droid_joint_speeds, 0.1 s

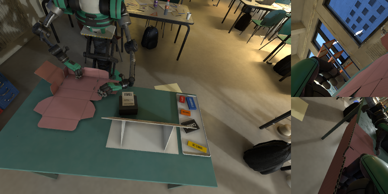R joints 50 33 -54 96 71 -64 -46, 493 -29 797, 15 0 -99, 4 100 1, 0, tips 14 44 124, 21 52 125, 4 50 125, -13 51 122, -27 53 109. L joints 42 26 -18 48 131 -58 -107, 659 204 822, 52 -62 -59, -33 49 -81, 47, tips 14 -16 124, 21 -78 126, 4 -78 126, -12 -78 122, -28 -80 109. Torso joints 231. Base. Camera 1220 448 1557, -62 6 -78, -7 99 13

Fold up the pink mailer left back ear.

[-0.19, 0.15, -0.05, 0.31, -0.46, 0.39, 0.03, 1.00, 0.000, 0.000, 0.000, 0.000, 0.000, 0.000, 0.009, -0.009, 0.001, 0.000, 0.000, 0.000, 0.000, 0.000, 0.000, 0.02, -0.01, 0.00, -0.04, 0.00, -0.01, -0.01, 0.51, 0.000, 0.000, 0.000, 0.000, 0.000, 0.000, 0.000, 0.000, 0.000, 0.000, 0.000, 0.000, 0.000, 0.000, 0.000, 0.000, 0.000, 0.000, 0.00]
